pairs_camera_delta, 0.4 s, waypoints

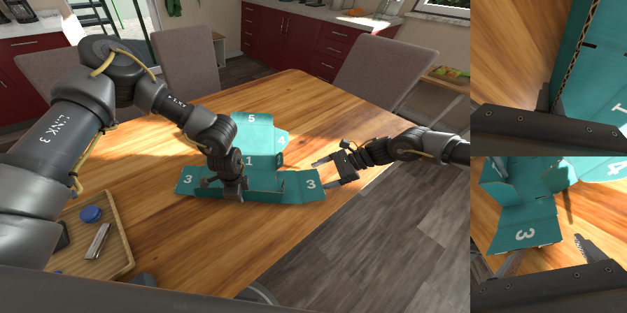R 315 73 671, -71 43 56, 9 -73 68, 98. L 17 145 614, 21 66 72, 10 -75 65, 3. Base. Camera 1343, 0 -66 -75

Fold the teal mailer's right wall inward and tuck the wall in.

R: position x=-50 y=-38 z=+14 rotation rx=-17.1 ry=-15.0 rz=+14.7 grip=-1 | L: position x=+0 y=+15 z=+15 rotation rx=-0.3 ry=+0.1 rz=+0.4 grip=+1 | base forward=+0 left=+0 turn_left=+0.0
